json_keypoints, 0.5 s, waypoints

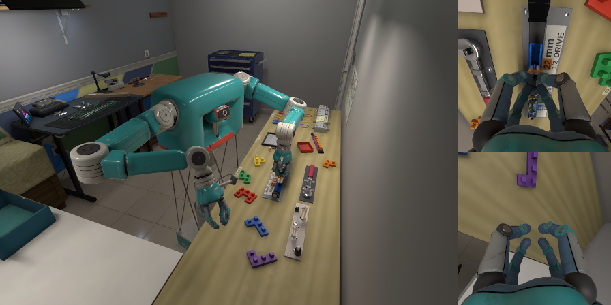R 424 -404 168, 45 -13 -88, 20 -95 24, 22, tips 0 -18 123, 17 0 123, 0 17 123, -18 0 123. L 417 57 79, 0 0 -100, -45 -89 0, 15, tips 0 15 123, 14 0 123, 0 -14 123, -14 0 123. Base. Camera 775 -812 745, -51 68 -52, 80 59 -2
{"right": {"points": [370.4, -388.6, 273.6, 420.2, -384.2, 162.6, 428.4, -423.8, 172.5], "thumb": [0.0, -17.6, 123.0], "index": [17.3, 0.0, 123.1], "middle": [0.0, 17.5, 123.4], "ring": [-18.0, 0.0, 123.4]}, "left": {"points": [416.7, 56.9, 198.6, 408.9, 41.5, 78.5, 424.7, 72.7, 78.6], "thumb": [0.0, 14.5, 123.2], "index": [14.1, 0.0, 123.0], "middle": [0.0, -13.8, 123.0], "ring": [-13.9, 0.0, 122.9]}, "base": [0.0, 0.0, 0.000]}

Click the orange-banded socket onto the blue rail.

{"right": {"points": [370.3, -388.6, 273.7, 420.1, -383.9, 162.5, 428.4, -424.1, 172.6], "thumb": [0.0, -17.2, 122.7], "index": [17.4, 0.0, 123.2], "middle": [0.0, 17.4, 123.4], "ring": [-17.9, 0.0, 123.6]}, "left": {"points": [416.6, 57.3, 181.0, 408.7, 41.6, 61.0, 424.8, 73.5, 61.1], "thumb": [0.0, 14.3, 122.9], "index": [14.9, 0.0, 123.3], "middle": [0.0, -14.7, 123.4], "ring": [-14.8, 0.0, 123.3]}, "base": [0.1, 0.0, 0.000]}
